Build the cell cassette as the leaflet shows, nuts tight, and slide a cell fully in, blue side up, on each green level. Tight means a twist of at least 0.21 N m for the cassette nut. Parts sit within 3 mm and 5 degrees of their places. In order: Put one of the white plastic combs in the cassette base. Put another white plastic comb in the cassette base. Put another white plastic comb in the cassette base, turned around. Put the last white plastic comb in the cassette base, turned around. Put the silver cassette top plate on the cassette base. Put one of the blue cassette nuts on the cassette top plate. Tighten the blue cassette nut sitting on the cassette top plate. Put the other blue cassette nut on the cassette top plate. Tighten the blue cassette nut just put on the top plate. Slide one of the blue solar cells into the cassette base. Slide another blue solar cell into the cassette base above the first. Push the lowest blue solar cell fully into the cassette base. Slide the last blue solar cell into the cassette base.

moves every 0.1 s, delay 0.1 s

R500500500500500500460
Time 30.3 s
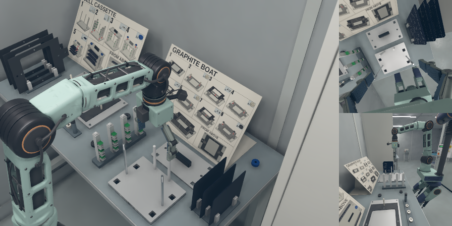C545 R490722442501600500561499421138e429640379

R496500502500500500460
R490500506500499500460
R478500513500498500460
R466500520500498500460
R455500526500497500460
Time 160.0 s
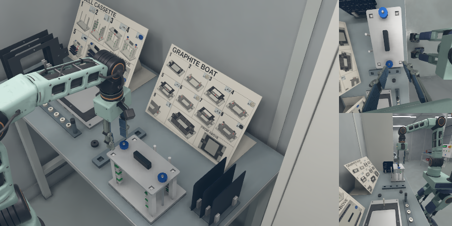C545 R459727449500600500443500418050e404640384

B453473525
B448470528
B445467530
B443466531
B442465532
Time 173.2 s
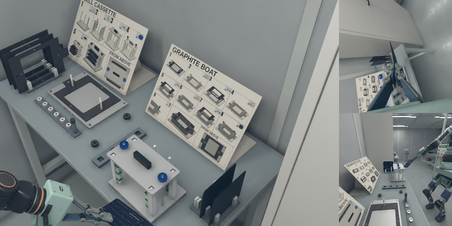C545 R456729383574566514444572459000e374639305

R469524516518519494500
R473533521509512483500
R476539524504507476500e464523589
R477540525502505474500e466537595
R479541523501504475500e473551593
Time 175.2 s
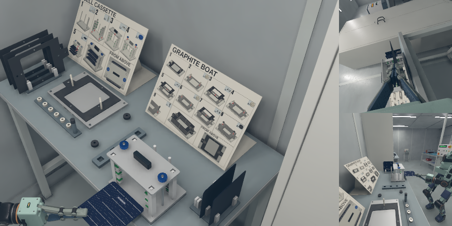C545 R432771412600500500500600500000e347691380

R521500521
R522500522
R522500523
R522500523
R523500524
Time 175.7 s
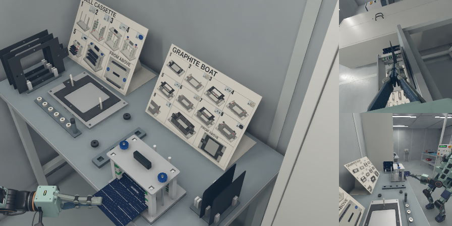C545 R443771423600500499500600500000e353696384

R523500523
R520501520
R517501517
R511501512
R507502508
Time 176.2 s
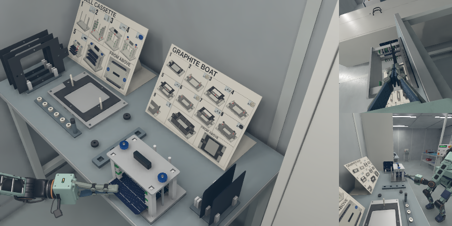C545 R455771434600500499500600500000e361702387

R503502504
hold
R500500500
hold
hold
R500500500500500500510
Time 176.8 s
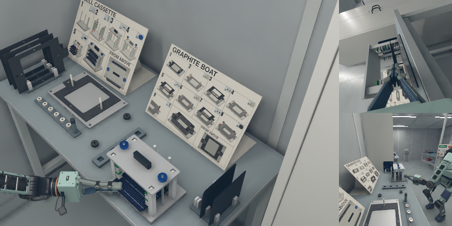C545 R457772437600500500500600500000e362703388

hold
hold
hold
R496500500
R489500500
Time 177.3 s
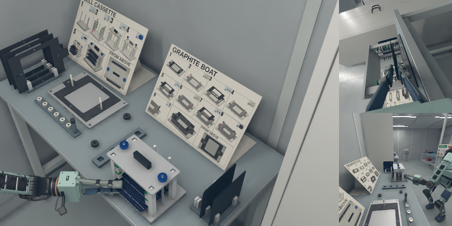C545 R457772437600500500500600500016e362703388

R480499498499500502504
R472496493497501504500
R476487479491502509500
R493476460482504517500
R508466445476506524500e521421457
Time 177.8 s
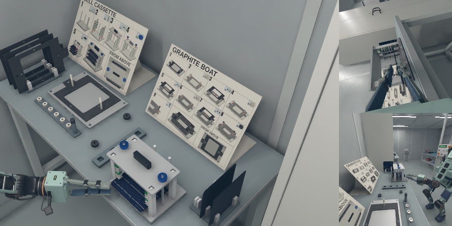C545 R446769433600507499493600494020e358695384

R514463438473507527500
R517461439470505527500
R523459444468501525500
R534458460468494517500
R547461484468484506500
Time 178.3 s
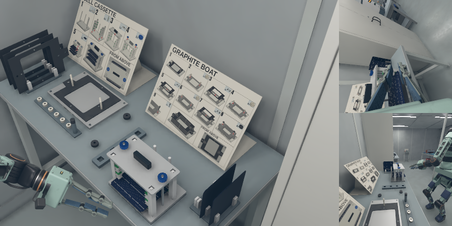C545 R453749402588544479452572449020e373658357

R556464503470476497500
R558468514474472493500
R559468519475470492500
R560468521475469491500
R558470521476468492500
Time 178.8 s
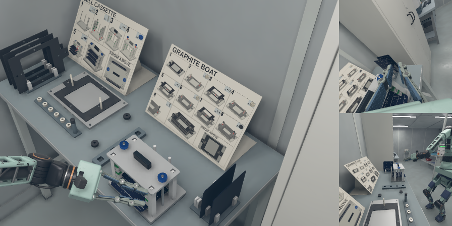C545 R482730403594533497486532406020e381652347

R557472520476467493500
R554482517479467499500
R546501512482469509500
R538515504485473516500
R529525498487478521500
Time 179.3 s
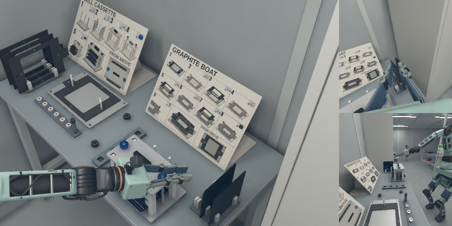C545 R511720413585536538543493410020e392651340

R519526496491484521500
R513522498494488518500
R511517497495491513500
R506511498497494508500
R503506499499497504500
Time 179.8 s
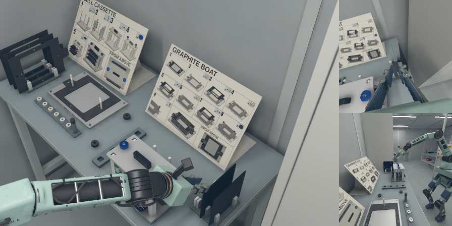C545 R522732411555568549569497427020e409657338

R501502499500499502500
hold
hold
R503503502500500500500
R505508505
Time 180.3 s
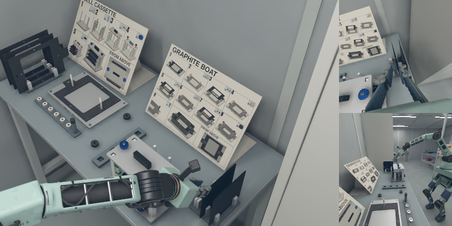C545 R522733411551570550571499429020e412659338

R508514509500500501500
R511517512
R512517512
R511515510
R507509506
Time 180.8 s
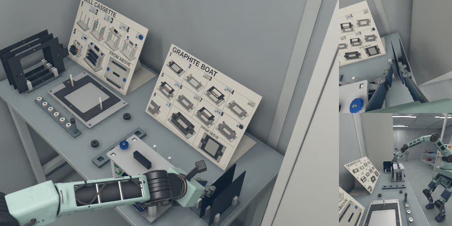C545 R527740416550571550571500429020e418666343

R504505504
R501502502
hold
R500500500
hold
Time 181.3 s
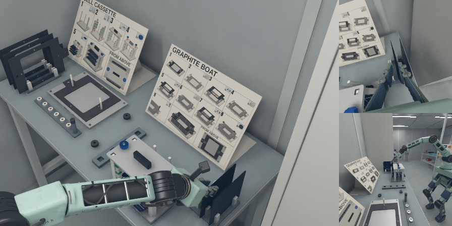C545 R529743418550571550571500429020e420668344

R500501500500500500480
R500501500
hold
hold
hold
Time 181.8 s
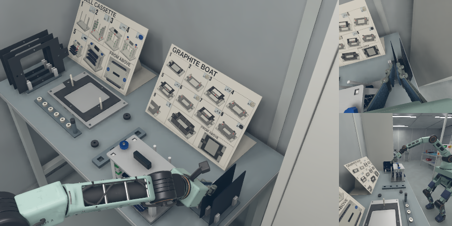C545 R529743418550571550571500429001e420668344

hold
hold
hold
R500492500
R499484499
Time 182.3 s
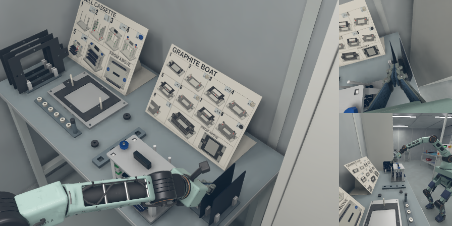C545 R529743418550571550571500429000e420668344

R498475499
R494472498500501499500
R481480494504506495500
R464492490508511491500
R452502485509515487500
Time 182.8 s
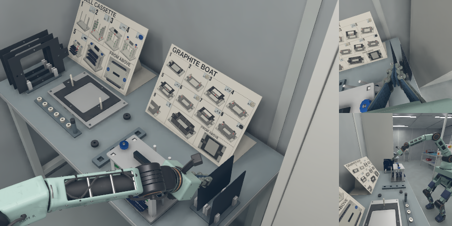C545 R524732416556566550566500425000e413662342

R446507482509517486500
R441509481511519485500e464482489
R437510480512520484500
R434506481514522484500
R432500479516525485500
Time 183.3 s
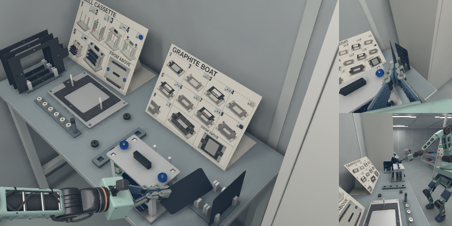C545 R491735407586536538539504408000e392648334

R437490480518527488500
R441482481521528492500
R443477481523528495500
R444475482524528497500
R446481486526526497500
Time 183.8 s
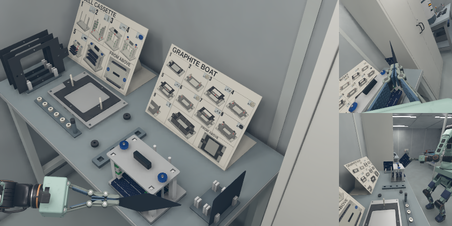C545 R458727396599514500495537407000e379649342

R448492491529522496500
R457511501532514494500
R467531512535505493500
R477546520535498491500
R482554523534494490500
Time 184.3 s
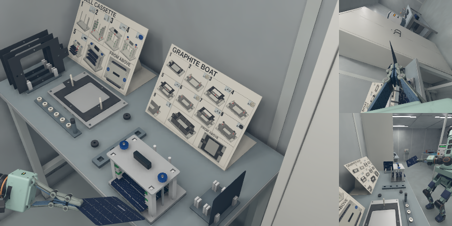C545 R435731395598513483480582447000e372653350

R485555523533492491500
R487550521530492492500
R492542519524493494500
R499531518516495496500
R504519514509497498500
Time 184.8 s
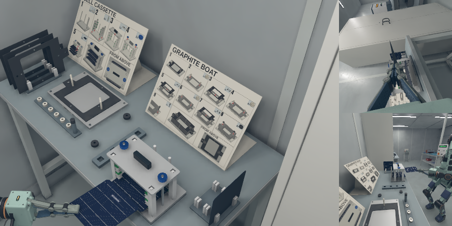C545 R429758407600502499498600494000e365674373

R506510509
R505504505
hold
R501500501
hold
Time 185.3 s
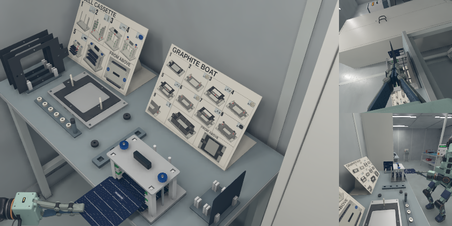C545 R431762410600501501499600500000e365680377

hold
R503500504501500500500
R508500509501501500500
R513500514
R517500518
R521500520
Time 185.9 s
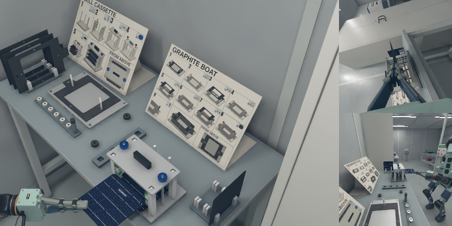C545 R434762414600501500499600501000e367682378

R523500522
R523500523
R522500522
R523500523
R522500523
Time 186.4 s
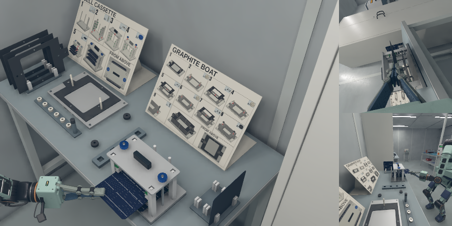C545 R446762426600500500500600501000e372687381

R520500520
R516500517
R512501512
R507502507
R503502503
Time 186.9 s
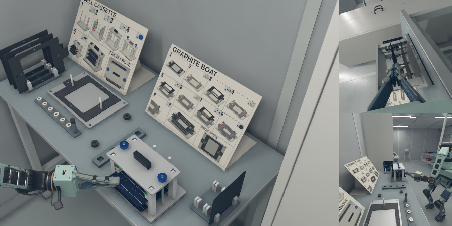C545 R456762436600500500500600501000e377692383

hold
R500500501
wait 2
R500500500
R500500500501500500510
hold
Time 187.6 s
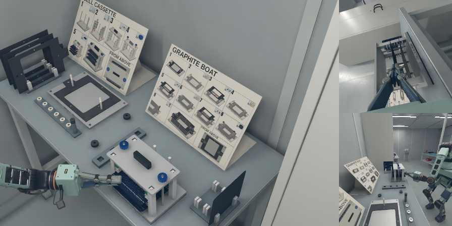C545 R457762437600501500499600501000e377693384

R500500500500500500500
hold
R499500500
R493500500
R486500500
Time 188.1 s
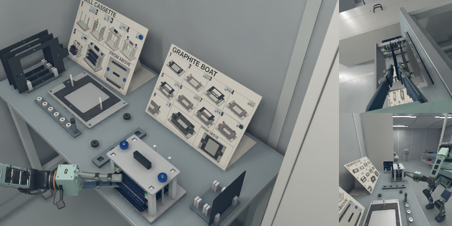C545 R457762437600501500499600501016e377693384

R477500500
R472501500
R476503499
R484508500
R492516500
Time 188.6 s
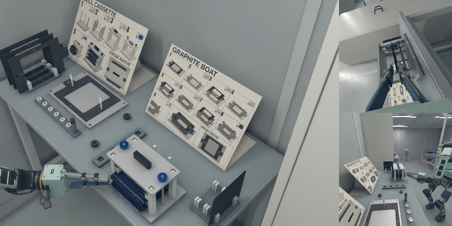C545 R445762437600501501499600501016e372692384

R497522500
R500517500
R500509500
R500504500
hold
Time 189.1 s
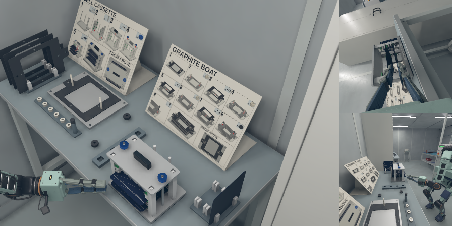C545 R443771436600500500500600501016e371699386

hold
hold
R505500500
R510500500
R517500500
R522501500
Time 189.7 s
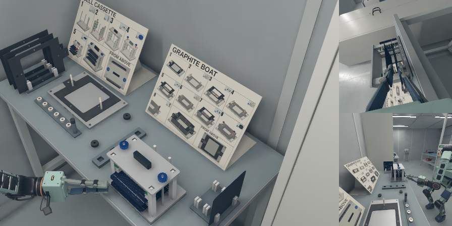C545 R446771437600501500499600501016e372699387

R524501500
R520500500
R513500500
R508500500
R503500500
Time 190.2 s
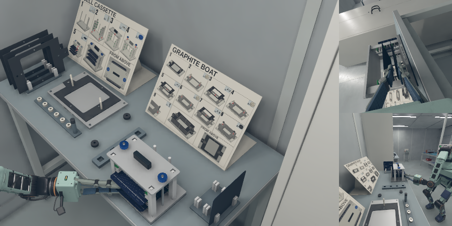C545 R456771437600500500500600501016e377700386

R501500500
hold
R500500500500500500484
hold
hold
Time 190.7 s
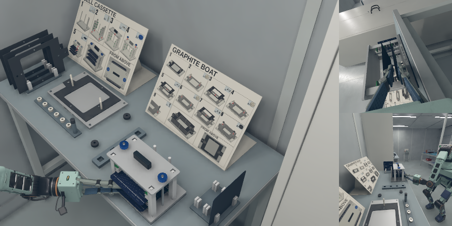C545 R457771437600501500499600501011e377700386

hold
hold
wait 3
R501500500
R502500500
hold
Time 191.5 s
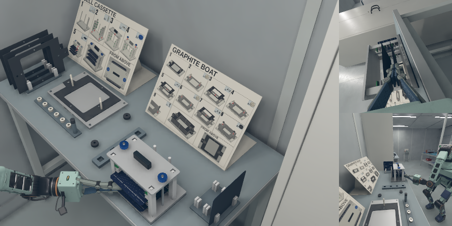C545 R457771437600501500499600501000e377700386

hold
hold
R500500500500500500510
hold
hold
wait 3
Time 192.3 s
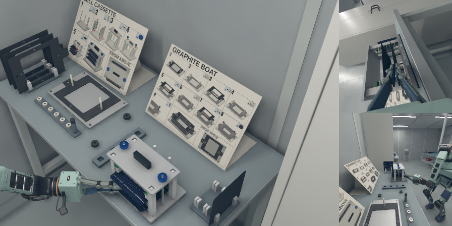C545 R457771437600501500499600501010e378700386

hold
hold
R496500500
R490501500
R480498498498499500504
R470494494495499501500
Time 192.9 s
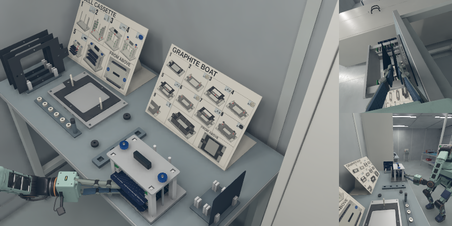C545 R454771436600501500499600501016e377700386

R475483482488498504500
R491469466478497509500
R504456453470496512500
R509449446465495513500
R514451447463492513500
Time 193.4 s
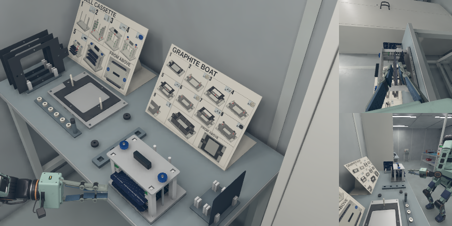C545 R447756421599515505488592464020e374676374

R524457452463488512500
R539466463466483509500
R554477475470476506500
R562487485474471505500
R566490490476469505500
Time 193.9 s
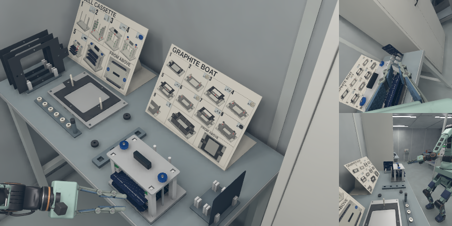C545 R467738401591536522500551414020e380647337

R560492491479471505500
R548494493483476504500
R540495494486480503500
R537496495487482503500
R534497495488484502500
